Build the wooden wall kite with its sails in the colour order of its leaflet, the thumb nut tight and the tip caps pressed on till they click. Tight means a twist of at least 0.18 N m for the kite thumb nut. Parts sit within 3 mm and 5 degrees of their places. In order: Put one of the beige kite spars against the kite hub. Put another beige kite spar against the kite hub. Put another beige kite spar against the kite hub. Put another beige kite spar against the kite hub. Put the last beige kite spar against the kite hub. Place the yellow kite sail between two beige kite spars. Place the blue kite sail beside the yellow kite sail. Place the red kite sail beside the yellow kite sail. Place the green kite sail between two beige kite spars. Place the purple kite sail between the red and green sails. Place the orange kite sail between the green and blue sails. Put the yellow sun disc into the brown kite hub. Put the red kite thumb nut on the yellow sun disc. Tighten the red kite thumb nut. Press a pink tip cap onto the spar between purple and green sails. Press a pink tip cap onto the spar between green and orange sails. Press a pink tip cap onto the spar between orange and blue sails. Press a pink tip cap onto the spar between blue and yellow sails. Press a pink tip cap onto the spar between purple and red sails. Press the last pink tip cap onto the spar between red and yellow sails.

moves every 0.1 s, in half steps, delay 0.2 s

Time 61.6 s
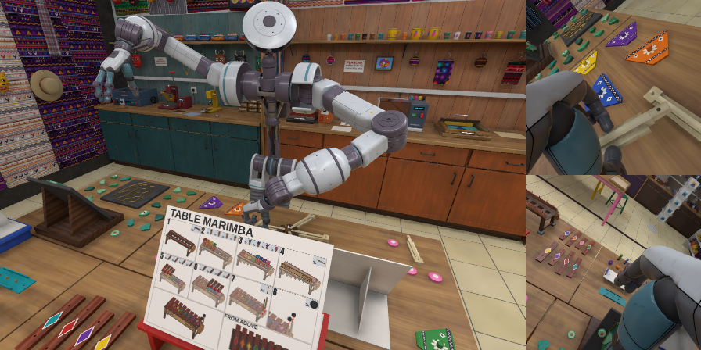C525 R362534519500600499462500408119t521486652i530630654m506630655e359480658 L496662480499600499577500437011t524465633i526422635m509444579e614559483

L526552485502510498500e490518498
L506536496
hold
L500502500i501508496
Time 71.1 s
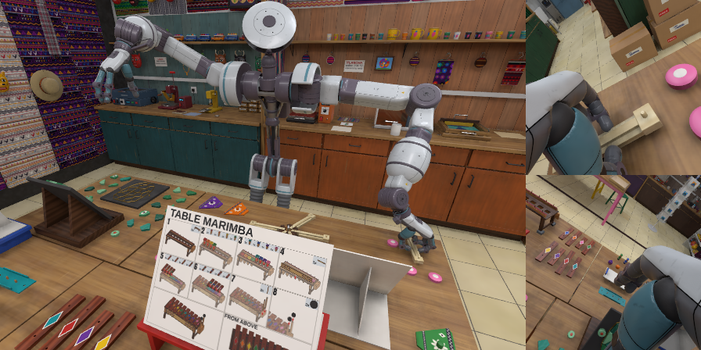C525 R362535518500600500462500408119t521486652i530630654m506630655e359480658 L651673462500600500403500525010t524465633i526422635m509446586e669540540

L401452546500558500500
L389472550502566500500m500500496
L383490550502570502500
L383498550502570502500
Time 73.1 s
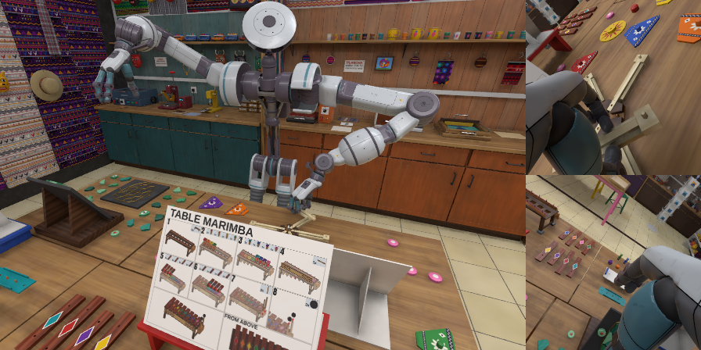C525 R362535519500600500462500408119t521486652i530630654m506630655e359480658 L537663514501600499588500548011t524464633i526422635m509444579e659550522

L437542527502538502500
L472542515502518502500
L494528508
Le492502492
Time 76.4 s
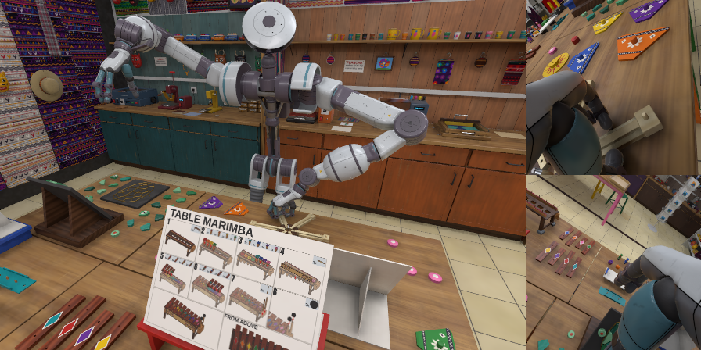C525 R362535519500600500462500408119t521486652i530630654m506630655e359480658 L522676521498600501597502523023t524472633i525413635m509445583e644561507

L491414458498496496500m500501506
L486410424498494496500t500499500m500501505e502436488
L482422400500492496500
L480440390500492498500m500500502
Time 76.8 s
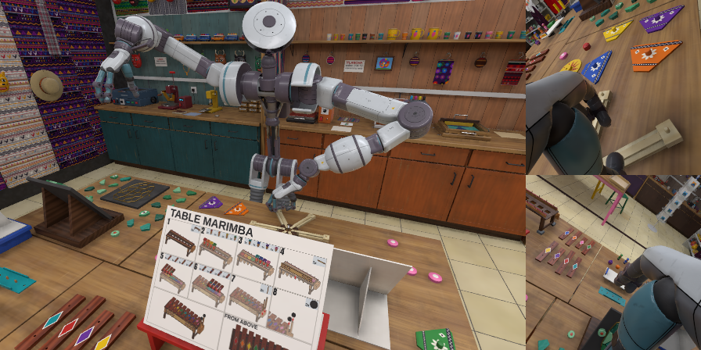C525 R362535519500600500462500408119t521486652i530630654m506630655e359480658 L521660513499600500597501525024t524473633i525411635m509446591e647551507

L484460408500494500500
L489472434500496500500
L495486468
L498494490
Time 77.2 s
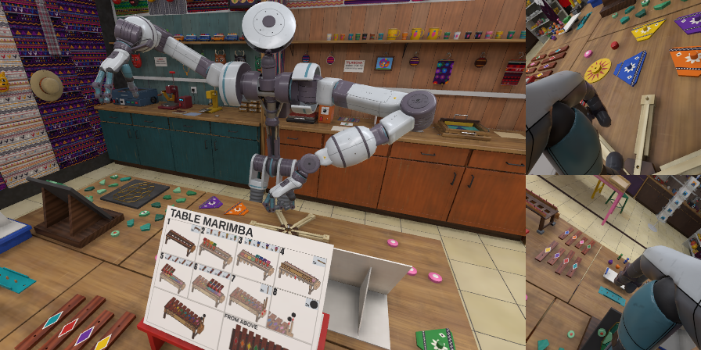C525 R362535518500600500462500408119t521486652i530630654m506630655e359480658 L517651494500600500596500529024t524473633i525411635m509446593e645544503

hold
hold
hold
hold
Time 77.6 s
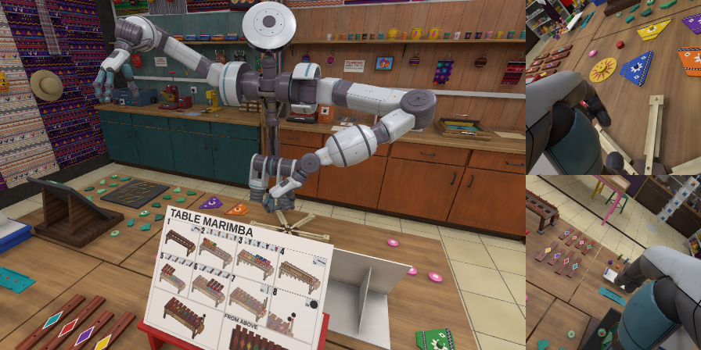C525 R362535519500600500462500408119t521486652i530630654m506630655e359480658 L517650493500600500595500530024t524473633i525411635m509446593e644543503

hold
L500502502
hold
hold
hold
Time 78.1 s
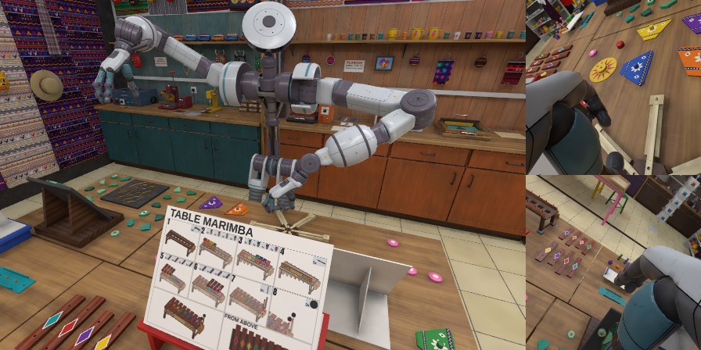C525 R362535519500600500462500408119t521486652i530630654m506630655e359480658 L517650493500600500595500530024t524473633i525411635m509446593e644543503

hold
B500503498
B499507496
B497511493
B496515492
B495519489
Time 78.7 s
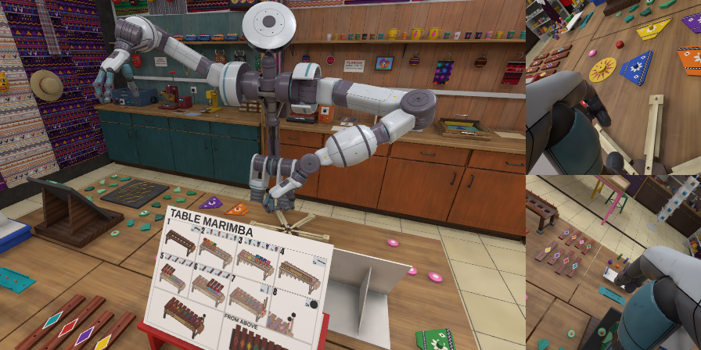C525 R362535519500600500461500408119t521486652i530630654m506630655e362480659 L517650492500600500596500529024t524473633i525411635m509446593e645543501

B494523487
B493526485
B493528484
B493531483
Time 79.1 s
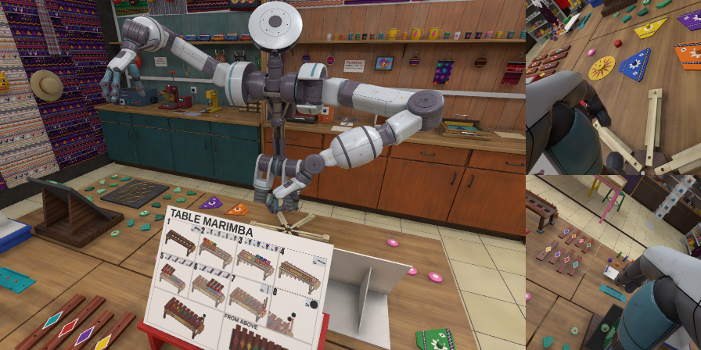C525 R368535523500600500458500409119t521486652i530630654m506630655e373480663 L522650491500600500597500526024t524473633i525411635m509446593e651543495

B492533481
B491535480
B491537478
B491539478
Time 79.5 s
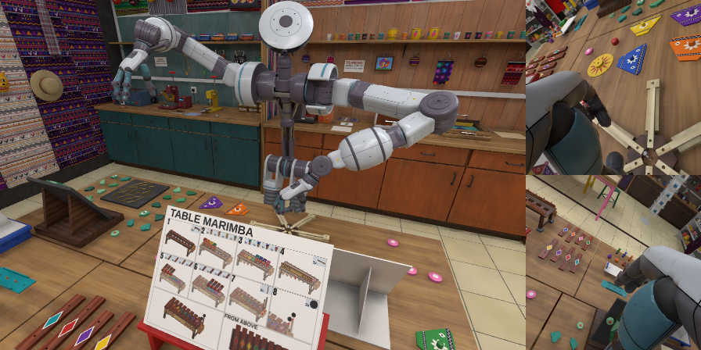C525 R378535529500600500453500412119t521486652i530630654m506630655e390480669 L530650488500600500598500521024t524473633i525411635m509446593e658543485

B491540477
B490540477
B490540477
B490540477
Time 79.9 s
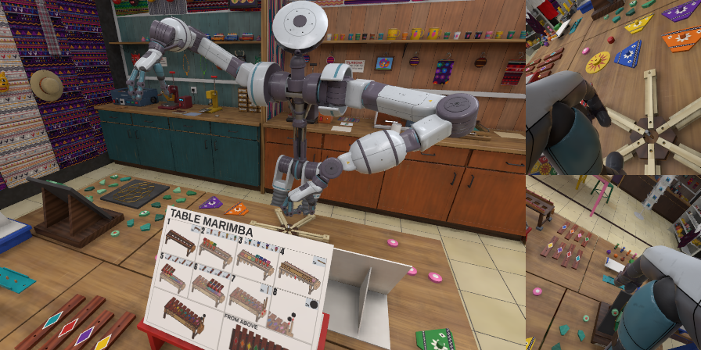C525 R389535535500600500448500415119t521486652i530630654m506630655e411480674 L539650485500600500599500514024t524473633i525411635m509446593e667543473

B491539478
B491538478
B491537479
B492536479
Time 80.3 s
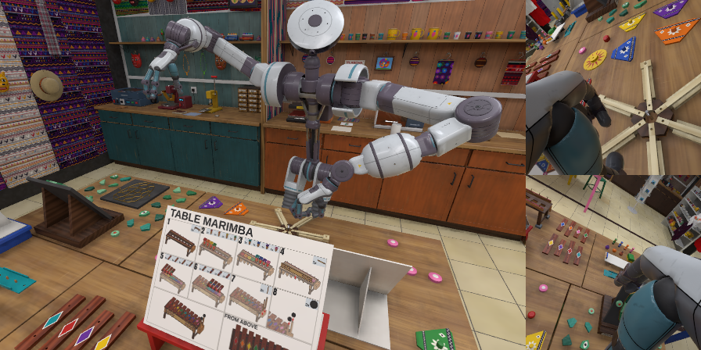C525 R402535540500600499442500419119t521486652i530630654m506630655e433480677 L547650480500600500600500508024t524473633i525411635m509446593e674543460

B492533481
B492530482
B493528484
B494525486
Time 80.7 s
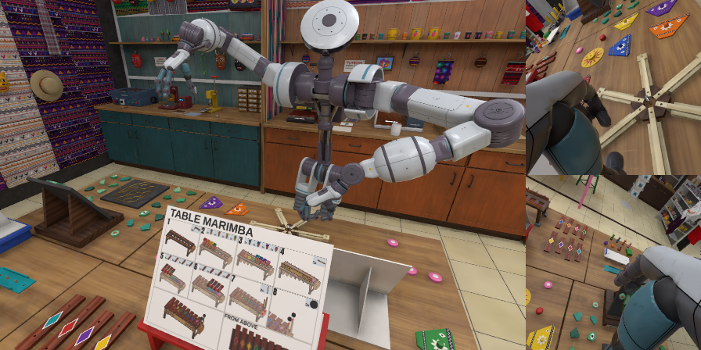C525 R413535544500600500437500422119t521486652i530630654m506630655e451480679 L555650476500600500600500502024t524473633i525411635m509446593e680543448

B495522488
B495518490
B496515491
B497511494
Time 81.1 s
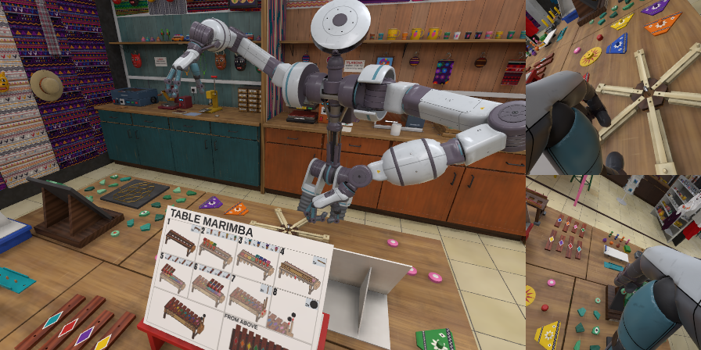C525 R421535546500600500434500425119t521486652i530630654m506630655e463480680 L559650473500600500600500498024t524473633i525411635m509446593e683543441

B498507496
hold
hold
hold
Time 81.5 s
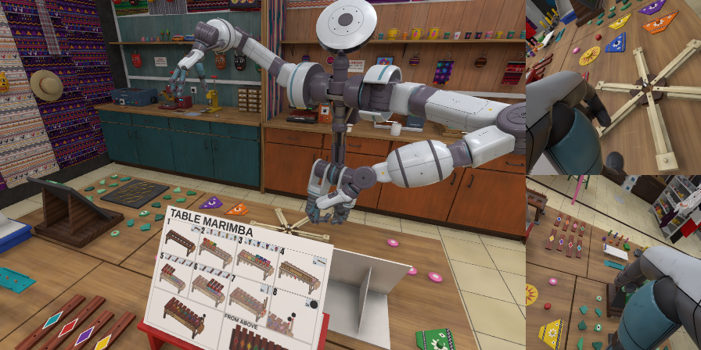C525 R424534547500600500433500426119t521486652i530630654m506630655e468480680 L562650471500600500600500496024t524473633i525411635m509446593e684543438

Rm500499500
Ri498500500m500485501
Ri495500500m500447484
Ri493500499m502430455
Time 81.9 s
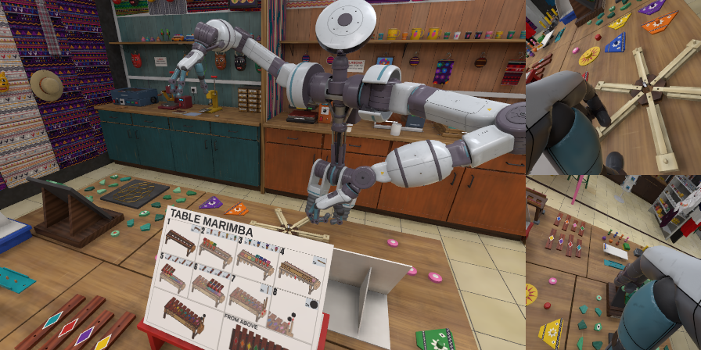C525 R423535548500600500433500426119t521486652i530630654m506629655e468480680 L561650471500600500600500496024t524473633i525411635m509446593e684543438

Ri494500499m503447446
Rm502478461
hold
Rm500499492
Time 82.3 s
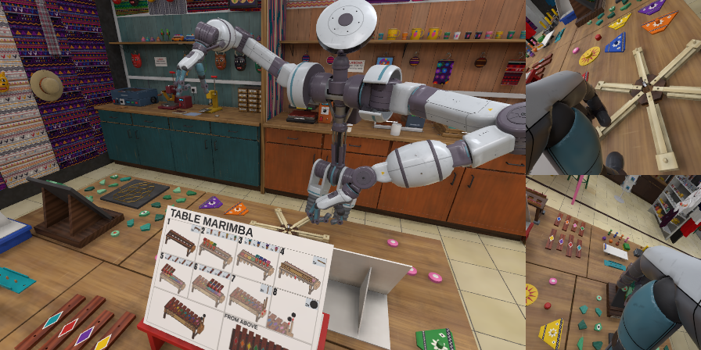C525 R424535548500600500433500426086t521486652i522629653m508556606e468480680 L561650471500600500600500496024t524473633i525411635m509446593e684543438

Rm500500495
hold
hold
hold
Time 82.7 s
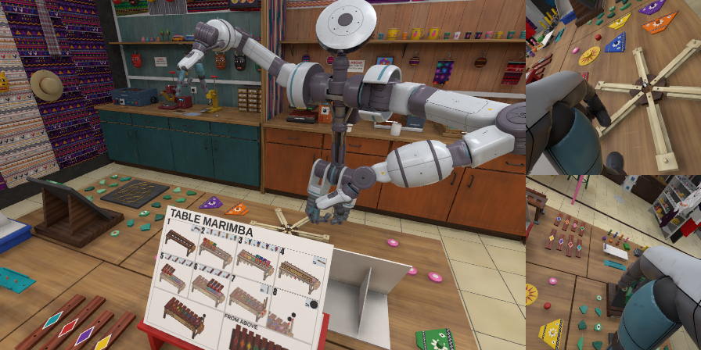C525 R424535548500600500433500426085t521486652i522629653m508554594e468480680 L561650471500600500600500496024t524473633i525411635m509446593e684543438

hold
R501530508500494500500t500503501i500490502 L500468500
R504562518500486500500t500506501i500486502 L497430499
R507594529500478500500t500509501i500485501 L496398500
R505612537500474500500t500510500i500488500 L494386500500498500500
